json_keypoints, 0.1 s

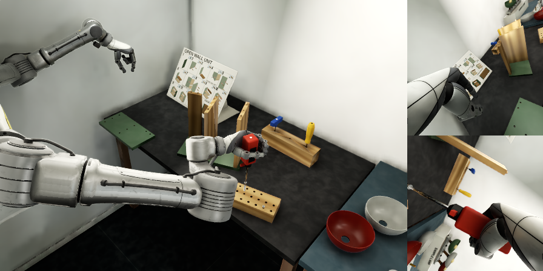R 763 -341 1023, 38 -91 -14, 92 38 3, 0, tips 18 42 129, 24 56 131, 6 50 130, -11 56 129. L 753 435 1072, 4 -5 -100, -87 49 -6, 9, tips 16 -33 135, 17 -70 137, 7 -47 82, -11 -43 72. Base. Camera 27 -770 1736, 57 55 -61, 70 -71 0
{"right": {"points": [717.2, -231.6, 1040.6, 753.7, -345.0, 1022.9, 772.2, -337.4, 1023.5], "thumb": [17.6, 41.9, 128.5], "index": [24.0, 55.8, 131.1], "middle": [6.3, 49.5, 130.4], "ring": [-10.6, 55.7, 129.0]}, "left": {"points": [748.7, 441.3, 1191.8, 740.7, 442.5, 1071.2, 766.1, 428.3, 1072.9], "thumb": [15.6, -33.1, 134.6], "index": [16.6, -70.2, 136.9], "middle": [6.8, -46.7, 82.0], "ring": [-10.5, -43.3, 72.2]}, "base": [0.0, 0.0, 0.000]}

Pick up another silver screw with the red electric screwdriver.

{"right": {"points": [717.1, -231.6, 1041.6, 753.6, -344.8, 1023.3, 772.1, -337.2, 1023.9], "thumb": [8.8, 59.3, 122.2], "index": [21.8, 45.1, 126.7], "middle": [6.0, 49.3, 129.9], "ring": [-11.3, 54.2, 128.3]}, "left": {"points": [748.5, 441.6, 1191.8, 715.9, 456.3, 1069.5, 790.5, 414.8, 1074.6], "thumb": [9.6, 0.9, 135.6], "index": [19.5, -104.2, 136.9], "middle": [3.8, -79.7, 131.0], "ring": [-12.5, -63.3, 121.2]}, "base": [0.0, -0.1, 0.000]}
